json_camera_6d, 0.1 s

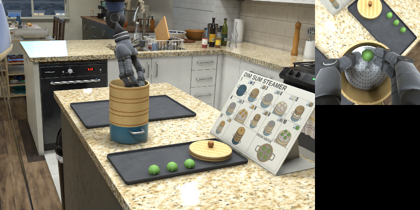R -76 -79 1472, 32 94 6, -40 19 -89, 32, tips 0 -28 177, 15 26 178, -15 27 178. Base. Camera 583, 3 -96 -29
{"arm": {"position": [-0.076, -0.079, 1.472], "rotation": [0.857, -0.264, -0.443, -0.403, 0.194, -0.894], "gripper": 0.032, "thumb": [0.000, -0.028, 0.177], "index": [0.015, 0.026, 0.178], "middle": [-0.015, 0.027, 0.178]}, "base": [0.000, 0.000, 0.000]}

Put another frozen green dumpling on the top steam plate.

{"arm": {"position": [-0.074, -0.106, 1.448], "rotation": [0.845, -0.238, -0.478, -0.439, 0.202, -0.876], "gripper": 0.034, "thumb": [0.000, -0.029, 0.177], "index": [0.015, 0.028, 0.178], "middle": [-0.015, 0.028, 0.178]}, "base": [0.000, 0.000, 0.000]}
